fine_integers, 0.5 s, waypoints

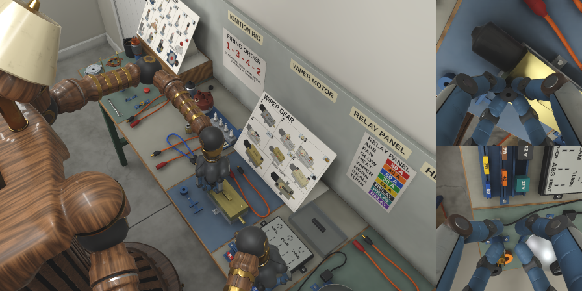R 427 -514 158, 19 -15 -97, 68 -70 24, 30, tips 0 -25 179, 25 0 179, 0 25 179, -25 0 179. L 514 -89 83, -1 0 -100, 99 -15 0, 17, tips 0 18 179, 19 -1 179, -1 -19 179, -18 1 179. Base. Camera 76 -760 1338, 35 51 -78, 81 -58 -1
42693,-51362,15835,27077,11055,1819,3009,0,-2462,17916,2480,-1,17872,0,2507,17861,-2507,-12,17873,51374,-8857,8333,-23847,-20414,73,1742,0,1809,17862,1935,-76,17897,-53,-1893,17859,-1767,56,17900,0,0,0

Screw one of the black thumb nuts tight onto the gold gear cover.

42722,-51381,15811,27075,11053,1821,3024,0,-2444,17909,2407,38,17880,-55,2513,17844,-2575,-21,17901,51402,-8828,8415,-30568,-7268,214,348,0,326,17025,-362,169,16553,140,282,16567,454,-92,16565,15,-17,-1
